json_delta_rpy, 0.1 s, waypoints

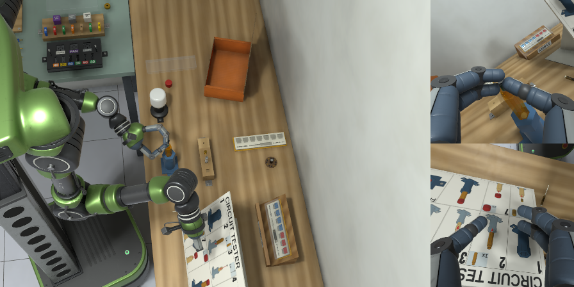R 320 -431 1098, 0 0 -100, 5 100 0, 42, tips 0 -30 145, 12 29 147, -12 29 146. L 401 -95 1026, 76 -64 -7, -57 -61 -55, 0, tips 0 9 129, 12 -6 129, -12 -10 132. Camera 96 -885 2705, 24 38 -89, 89 -46 4

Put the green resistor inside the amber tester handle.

{"right": {"position": {"x": -0.3, "y": 0.1, "z": 0.1}, "grip": 0.32, "thumb": {"thumb_x": 0.0, "thumb_y": -0.1, "thumb_z": 0.0}, "index": {"index_x": 0.0, "index_y": 0.5, "index_z": -0.1}, "middle": {"middle_x": 0.0, "middle_y": -0.5, "middle_z": -0.1}}, "left": {"position": {"x": 0.4, "y": 0.3, "z": -0.6}, "thumb": {"thumb_x": 0.0, "thumb_y": -1.5, "thumb_z": -1.3}, "index": {"index_x": 0.0, "index_y": 0.2, "index_z": -0.2}, "middle": {"middle_x": 0.0, "middle_y": 6.0, "middle_z": -3.9}}}
